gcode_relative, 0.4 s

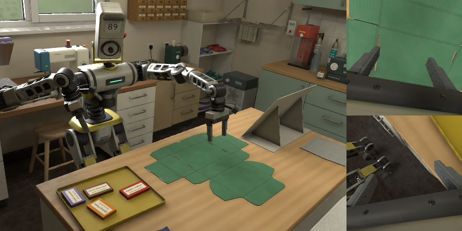R 334 -303 169, 16 34 -93, 86 -51 -3, 110. L 657 166 102, 17 -1 -99, -2 -100 1, 90. Base. Camera 1402 -932 756, -63 67 -40, 70 71 8

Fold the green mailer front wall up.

T1 G91 G1 X19.3 Y61.1 Z-11.2 A0.6 B4.5 C-16.1 S110.0
